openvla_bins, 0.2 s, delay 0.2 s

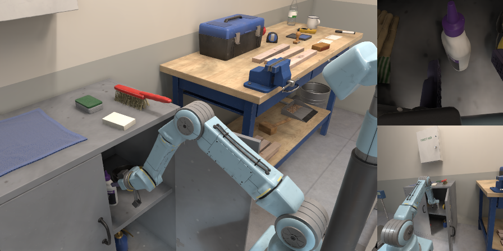R -290 229 1260, -77 23 60, 47 -43 77, 56. Base. Camera 1467, 1 -86 -50

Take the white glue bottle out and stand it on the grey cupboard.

114 126 137 128 128 128 198 128 128 128
